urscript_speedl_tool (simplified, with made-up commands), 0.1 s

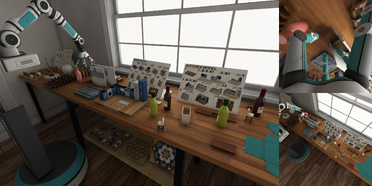R -592 423 1569, 5 100 6, 76 0 -66, 72, tips 0 -44 147, 113 -37 129, 26 35 147, -26 36 147, -111 -36 131. Base. Camera 614, -3 45 89, 100 6 0

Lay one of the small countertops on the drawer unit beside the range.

speedl(in_tool([-0.012, -0.008, 0.095, -0.01, -0.07, 0.04]), a=5)
rq_move(139)
set_thumb([0.000, 0.000, 0.000])
set_index([0.000, 0.000, 0.000])
set_middle([0.000, 0.000, 0.000])
set_ring([0.000, 0.000, 0.000])
set_little([0.000, 0.000, 0.000])
set_base([0.000, 0.000, 0.00])
